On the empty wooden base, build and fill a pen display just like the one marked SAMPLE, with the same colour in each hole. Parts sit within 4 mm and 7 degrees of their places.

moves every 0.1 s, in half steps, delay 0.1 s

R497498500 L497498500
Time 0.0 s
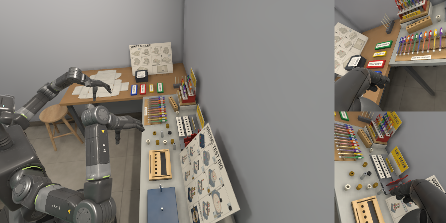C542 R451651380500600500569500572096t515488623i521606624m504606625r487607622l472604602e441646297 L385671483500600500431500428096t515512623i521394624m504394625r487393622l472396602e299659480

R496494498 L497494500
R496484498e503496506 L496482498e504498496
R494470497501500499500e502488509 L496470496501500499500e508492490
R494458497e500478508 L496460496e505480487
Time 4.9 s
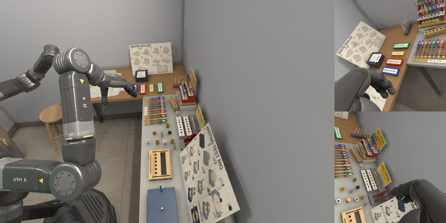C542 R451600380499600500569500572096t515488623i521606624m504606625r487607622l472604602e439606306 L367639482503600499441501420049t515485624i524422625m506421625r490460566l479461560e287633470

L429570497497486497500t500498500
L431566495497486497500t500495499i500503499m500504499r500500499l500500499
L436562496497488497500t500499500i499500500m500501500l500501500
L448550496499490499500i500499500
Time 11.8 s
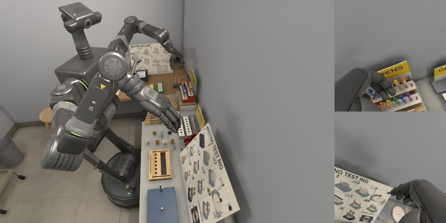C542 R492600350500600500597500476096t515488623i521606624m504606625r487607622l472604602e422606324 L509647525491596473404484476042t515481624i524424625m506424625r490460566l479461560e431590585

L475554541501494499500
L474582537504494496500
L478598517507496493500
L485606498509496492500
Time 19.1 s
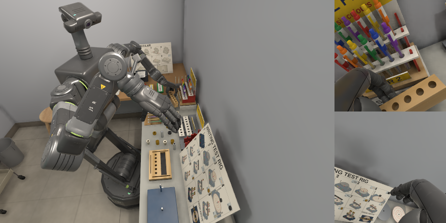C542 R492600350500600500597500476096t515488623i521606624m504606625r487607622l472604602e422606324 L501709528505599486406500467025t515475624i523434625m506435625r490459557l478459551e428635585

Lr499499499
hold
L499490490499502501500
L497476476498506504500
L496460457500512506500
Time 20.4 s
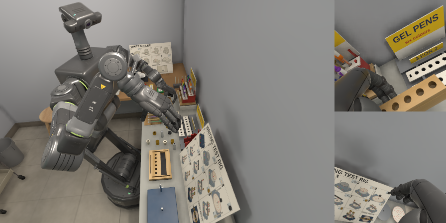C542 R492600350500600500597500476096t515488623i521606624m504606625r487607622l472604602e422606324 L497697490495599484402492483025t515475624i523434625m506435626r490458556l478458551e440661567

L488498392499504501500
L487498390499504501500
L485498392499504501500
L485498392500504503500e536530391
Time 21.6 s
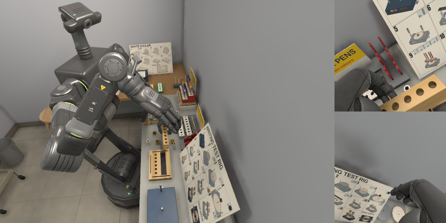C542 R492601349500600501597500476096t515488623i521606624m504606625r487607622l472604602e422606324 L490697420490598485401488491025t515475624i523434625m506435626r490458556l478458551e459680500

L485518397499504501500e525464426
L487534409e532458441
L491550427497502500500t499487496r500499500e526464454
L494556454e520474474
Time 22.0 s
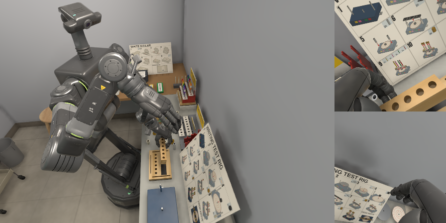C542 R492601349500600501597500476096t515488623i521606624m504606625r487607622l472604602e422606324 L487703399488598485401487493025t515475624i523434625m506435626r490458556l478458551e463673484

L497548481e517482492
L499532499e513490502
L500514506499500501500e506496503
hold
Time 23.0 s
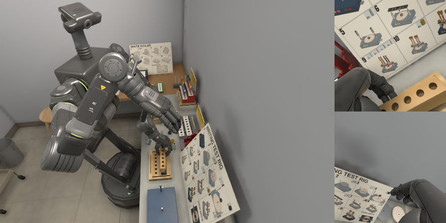C542 R492601349500600501597500476096t515488623i521606624m504606625r487607622l472604602e422606324 L487712395488598484401487494025t514475624i523434625m506435626r490457556l478458551e467669481

hold
Lt501487497m500508496
hold
L497498503
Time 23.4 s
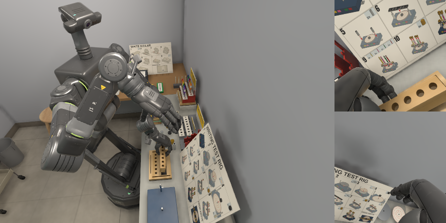C542 R492601350500600501597500476096t515488623i521606624m504606625r487607622l472604602e422606324 L487712395488598484401487494025t514475624i523434625m506435625r490457556l478458551e467669481

L497504500500496497500e502496493
L499510499502494496500e503492489
L499514499e505492490
L499518501e504494496
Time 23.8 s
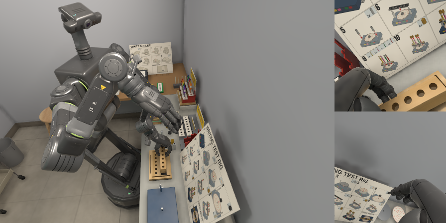C542 R492601350500600501597500476096t515488623i521606624m504606625r487607622l472604602e422606324 L487713395490598484401488492025t514475624i523434625m506435625r490457556l478458551e467668480

L499512496e505490493
L500504494e506488489
L499500496494500500500e509490498
L500504503492500500500e511494509
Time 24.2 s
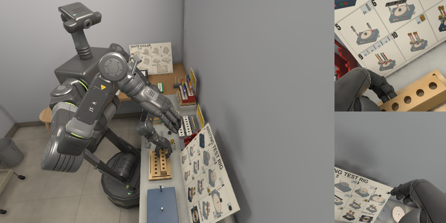C542 R492600350500600501597500476096t515488623i521606624m504606625r487607622l472604602e422606324 L487716394490598484401489491025t514475624i523434625m506435625r490457556l478458551e468667479

L505502506
L510500505e513490502
L503500503500500492500e507492496
L491502502501500480500
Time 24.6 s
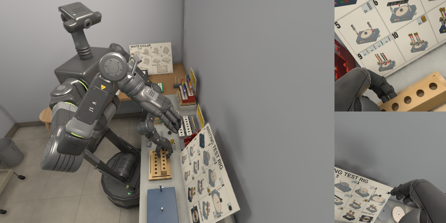C542 R492601350500600501597500476096t515488623i521606624m504606625r487607622l472604602e422606324 L488717394490598481401488492025t514475624i523434625m506435625r490457556l478458551e470665481

L487504504501500480500
L489506502501500483500
hold
Lt502486497m500507498
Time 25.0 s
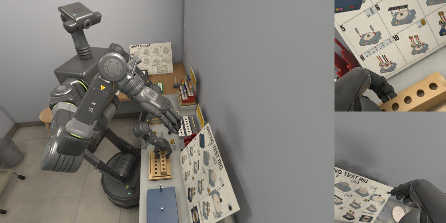C542 R492601349500600501597500476096t515488623i521606624m504606625r487607622l472604602e422606324 L487718394502598482400501492025t514475624i523435625m506435625r490457556l478458551e469666480

hold
hold
L497504503
L497508503
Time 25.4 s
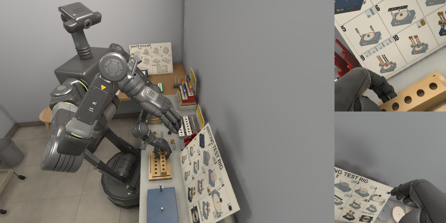C542 R492601350500600501597500476096t515488623i521606624m504606625r487607622l472604602e422606324 L487719394503598482400502492025t515475624i523434625m506435625r490457556l478458551e469666480

L499506501
Lt501490498i500505499m500506498
Lt500497499i500502499m500502499
Lt500501500i500499500m500499500
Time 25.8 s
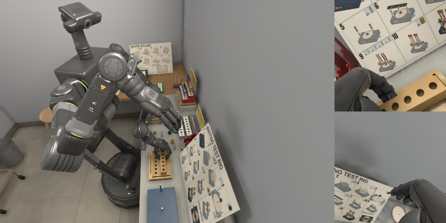C542 R492601350500600501597500476096t515488623i521606624m504606625r487607622l472604602e422606324 L487720394503598482400502492027t515476624i524434625m506434625r490457556l478458551e469667480

Lt500501500m500499500
Lt500501500i500498500m500498500
Lt500502500i500497500m500498500
Lt500506500i500493500m500493500r500501501l500501501
Li500493500m500493500r500500503l500500503
Lt501503500r500501504l501502505
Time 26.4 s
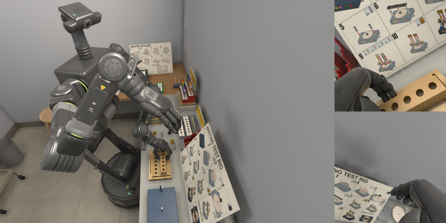C542 R492601349500600501597500476096t515488623i521606624m504606625r487607622l472604602e422606324 L486720394503598482400502492037t514480624i523428626m506428625r490458557l478459552e469667480

Lr500503504l500501503
Lr500502504l501502504
Lr500502504
Lr500500502l501501503
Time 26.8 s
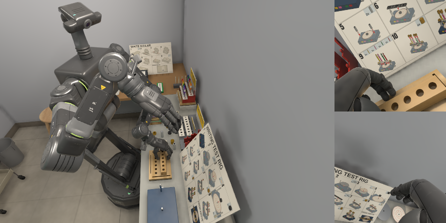C542 R492601350500600501597500476096t515488623i521606624m504606625r487607622l472604602e422606324 L486720394503598482400502492042t515482624i523425625m506425625r490460562l478461557e469667480

Lr500500502
hold
L498494504r500500502
L498478504
L501460510t500498500i500503500m500503500
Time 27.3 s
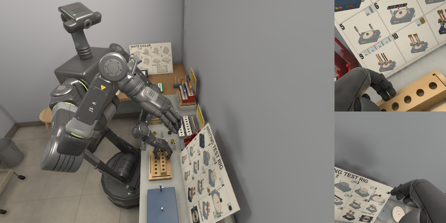C542 R492601350500600501597500476096t515488623i521606624m504606625r487607622l472604602e422606324 L486720394503598482400502492042t515482624i523425625m506425625r490460566l479461559e469667480

L516452529499500499500t500492500i500509500m500508500e527484524
L530456554499498496500t500489500i500512500m500512500e536484548
L547468576497500494500t500489500i500512500m500512500e538488574
L557480589496500496500t500491500i500506500m500505500e534490591
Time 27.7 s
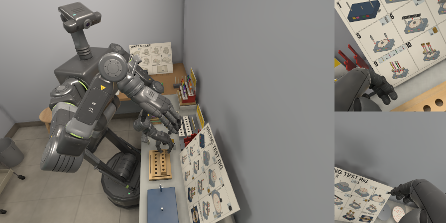C542 R492601349500600501597500476096t515488623i521606624m504606625r487607622l472604602e422606324 L491711401506598481400504491023t515473624i524435626m506435625r490460566l479461559e474664485

L562486595496500496500t500497500i500504500m500503500e529488598
L562486595496500496500t500498500e524484597
L562486595497500494500t500499499i500503499m500503499r500499500e520480599
L561486593497500494500t500493498i499504498m500505498r500499498l500499499e513476597
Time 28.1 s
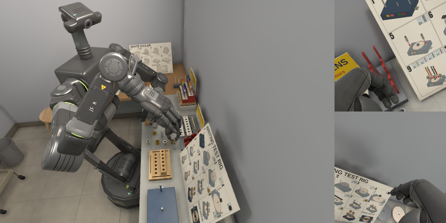C542 R492601350500600501597500476096t515488623i521606624m504606625r487607622l472604602e422606324 L504708421509597478401507491013t515468624i524440626m506440625r490460566l479461559e480661506

L562488595497500494500t499500500i500500499m500501500r500499500l500500501e505474598
L562486595495500494500t500496500i500501500m500501500r500500499l501500500e501470596
L561486593495500494500t501493498i500503500m500503499r500500497l501500498e494468592
L562486595496500496500t501490497i499504499m500504498r500500497e489466589
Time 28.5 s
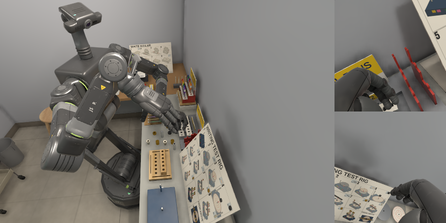C542 R492601350500600501597500476096t515488623i521606624m504606625r487607622l472604602e422606324 L517705440513596476401511491006t515464623i523443625m506442625r490460565l479461559e481656526

L562486595496500496500t499504501i500497501m500497501r500500502l500500501e485464584
L559488592496500493500t499508503r500500502l500500502e484464577
L556494585r500500502
L550504573497500494500r500500501l500500501
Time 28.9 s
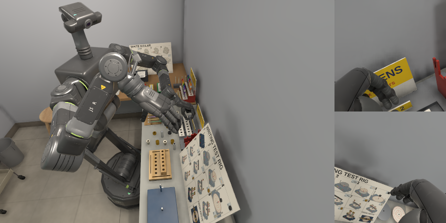C542 R492601350500600501597500476096t515488623i521606624m504606625r487607622l472604602e421606324 L530703459517595473402515491009t515465624i523441625m506441625r490460565l479461559e478649544

L533518543
L513530515
L501524499
hold
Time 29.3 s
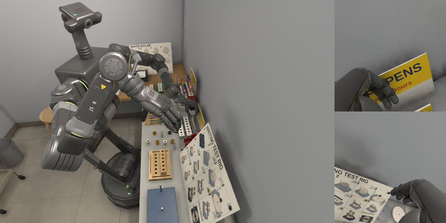C542 R492600350500600500597500476096t515488623i521606624m504606625r487607622l472604602e422606324 L536708467518594472402516491011t515466625i523441625m506440625r490460566l479461560e475647550

hold
hold
L499516501
L500536497
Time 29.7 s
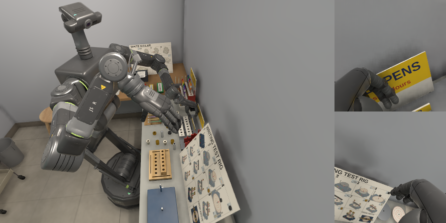C542 R492600350500600501597500476096t515488623i521606624m504606625r487607622l472604602e422606324 L536708466519594472402517491011t515466625i523441625m506440625r490460566l479461560e475648550

L502548496
L502544493499498499500e498520483
L502540496
L500530497
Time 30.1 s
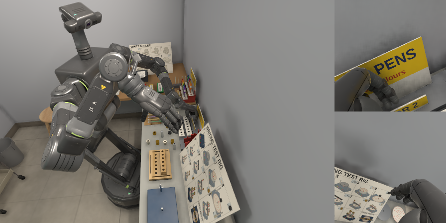C542 R492601350500600501597500476096t515488623i521606624m504606625r487607622l472604602e422606324 L537718465519594472402517490011t515466625i523441625m506440625r490460566l479461560e474652547

L500518500
hold
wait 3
Lt500496500i500503500m500503500
Lt500494500i500505500m500505500
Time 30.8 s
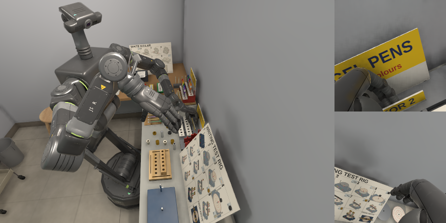C542 R492600350500600501597500476096t515488623i521606624m504606625r487607622l472604602e422606324 L537721465519594472402517490011t515466625i523441625m506440625r490460566l479461560e474654545

Lt500494500i500506500m500505500
Lt500494500i500506500m500505500
Li500501500m500505500
Lt500494498i499503499m500502499r500500499l500500499
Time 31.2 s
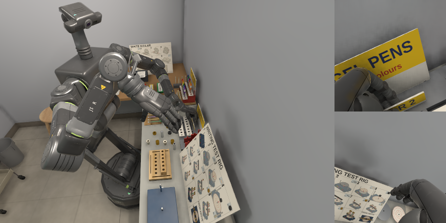C542 R492600350500600501597500476096t515488623i521606624m504606625r487607622l472604602e422606324 L537721465519594472402517490001t515461625i524445626m506445626r490460566l479461560e474654545

L496498501t501493497i499504498m500502498r500500497l500500497
L499486501l501500497
L499472501r500500497
L499458501m499503498r500500497l501499498
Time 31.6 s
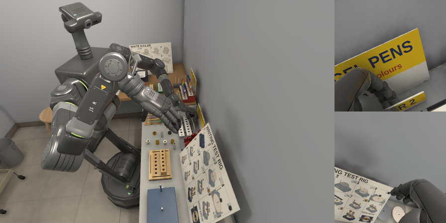C542 R492601350500600501597500476096t515488623i521606624m504606625r487607622l472604602e422606324 L537721465519594472402517490000t515459624i524445626m507445626r490460563l479461557e474654545

L499454501
L500456503
L500468503r500499498l500499498e510478508
L499482501e507486505
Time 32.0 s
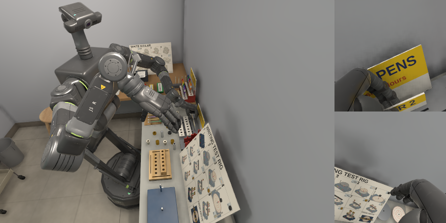C542 R492600350500600501597500476096t515488623i521606624m504606625r487607622l472604602e422606324 L537712465519594472402517489000t515460624i524446626m506445625r490460561l479460555e475651547

hold
hold
hold
L486490488499500501500
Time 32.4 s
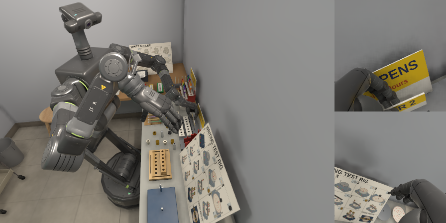C542 R492601350500600501597500476096t515488623i521606624m504606625r487607622l472604602e422606324 L537710465519594472402517490000t515460624i524446626m506445625r490459559l479459554e476649548

L473482470497500506500
L456472451497502508500
L445464439495502510500
L437462431495500513500e519504461
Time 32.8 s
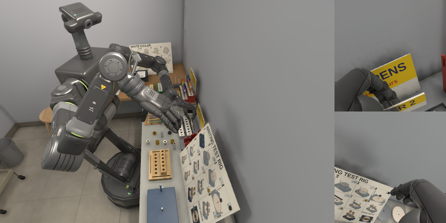C542 R492600350500600500597500476096t515488623i521606624m504606625r487607622l472604602e422606324 L530706458515594470401513490000t515460624i524446626m506445625r490459559l479459554e477650546

L433464426495500513500e521506451
L430468423495500513500e518512443
L429476422494502514500e514518438
L427484420494502514500e512522433
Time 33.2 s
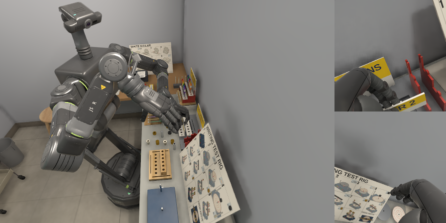C542 R492601350500600501597500476096t515488623i521606624m504606625r487607622l472604602e422606324 L516700442507594467401503490000t515460624i524446626m506445625r490459559l479459554e480652536

L427490420494502514500e506524427
L426494422494500514500e501526424
L427498420494500514500e497526422
L426504422494500514500e492526420
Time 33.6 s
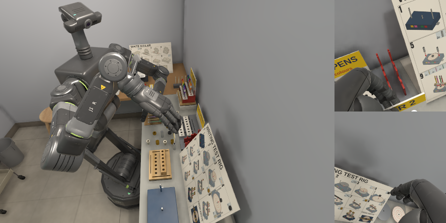C542 R492601350500600501597500476096t515488623i521606624m504606625r487607622l472604602e422606324 L501698424497593462401493490000t515460624i524446626m506445625r490459559l479459554e482657521

L427506423494500514500e487524423
L427510423494502514500e481526423
L430516423494502514500e474526424
L427520423494500514500e468526423
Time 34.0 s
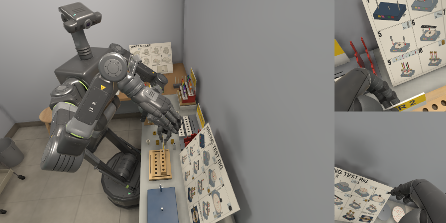C542 R492601349500600501597500476096t515488623i521606624m504606625r487607622l472604602e422606324 L486700407488590458402483492000t515460624i524446626m506445625r490459559l479459554e479662505

L430522426494500511500e465522426
L439532436495500510500e465520440
L451540450495502510500e467520455
L473542473e474516478
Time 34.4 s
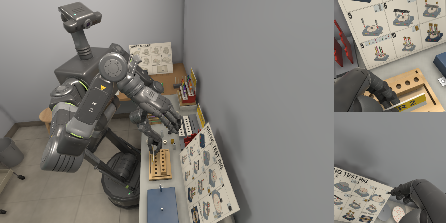C542 R492601349500600501597500476096t515488623i521606624m504606625r487607622l472604602e422606324 L472706392480587455404474492000t515460624i524446626m506445625r490459559l479459554e473667490

L490538492e483514494
L499522501e494506500
hold
L500498503
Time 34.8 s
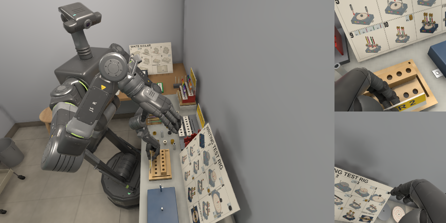C542 R492601350500600501597500476096t515488623i521606624m504606625r487607622l472604602e422606324 L470713389478587455404473493000t515460624i524446626m506445625r490459559l479459554e469670488

hold
L500498503
L500502503499498499500
L501508501500496497500
L500514503
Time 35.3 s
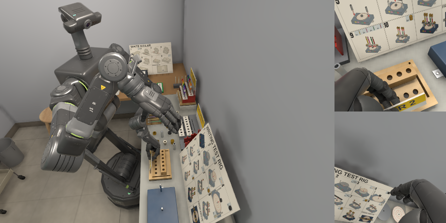C542 R492601349500600501597500476096t515488623i521606624m504606625r487607622l472604602e422606324 L470713389479586454404473493000t515460624i524446626m506445625r490459559l479459554e469670488

L499516501
L501512501
L504504502
L506502503
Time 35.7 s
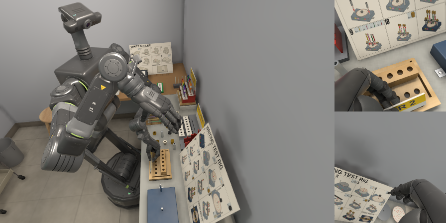C542 R492601350500600501597500476096t515488623i521606624m504606625r487607622l472604602e422606324 L471716389480587454404474491000t515460624i524446626m506445625r490459559l479459554e468671487

L506502503500498497500
L500500503499498490500
L491498502501498483500t499494498m500501499
L489498502501498480500
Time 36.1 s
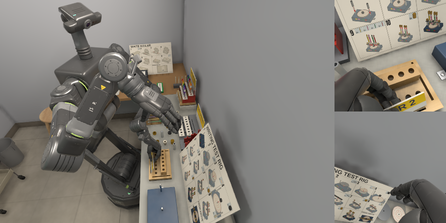C542 R492601350500600501597500476096t515488623i521606624m504606625r487607622l472604602e422606324 L472717389483587454403476491000t515460624i524446626m506446625r490459559l479459554e468671487

L487500504501496477500
L481500503501496472500
L479500503503496468500e463520480
L484498501501496477500
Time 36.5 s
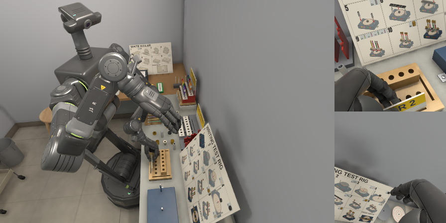C542 R492601349500600501597500476096t515488623i521606624m504606625r487607622l472604602e422606324 L470717389499589455401493488000t515460624i524445626m506445625r490459559l479459554e465672485

hold
hold
hold
L500498506
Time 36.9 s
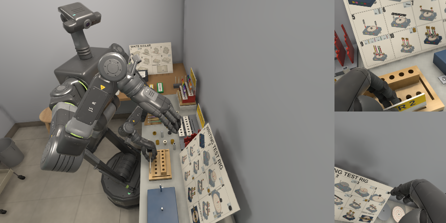C542 R492600350500600501597500476096t515488623i521606624m504606625r487607622l472604602e422606324 L468717389509589456401503487000t514460624i524445626m506445625r490459559l479459554e461674483

L498498507
L498498507e494506505
L498498507503500500500e487510501
L499504501516500499500e478508479
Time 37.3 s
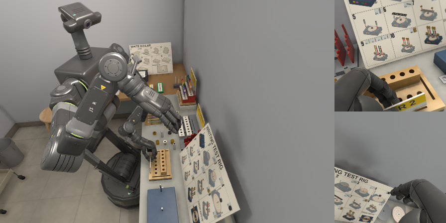C542 R492601350500600501597500476096t515488623i521606624m504606625r487607622l472604602e422606324 L468717390509589456401503487000t515460624i524445626m506445625r490459559l479459554e461675484

L499510493527500497500
L498510491523500495500t500495499i499505498m500502500
L497506497
L497500500503500497500
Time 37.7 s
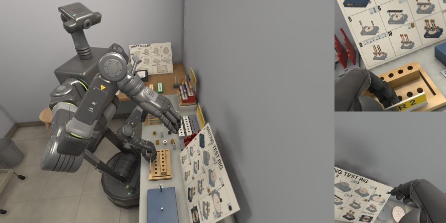C542 R492601349500600501597500476096t515488623i521606624m504606625r487607622l472604602e422606324 L468719389510594468401506487000t515460624i524446626m506445625r490459559l479459554e457675478

L499498501
hold
hold
hold
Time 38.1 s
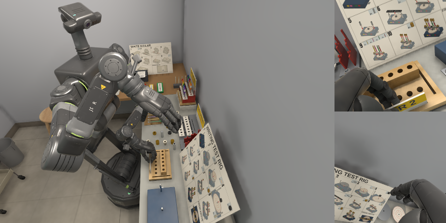C542 R492600350500600500597500476096t515488623i521606624m504606625r487607622l472604602e422606324 L468719389511595469401507487000t515460625i524446625m506445625r490459559l479459554e457675477

hold
L500504500
L500512500
hold
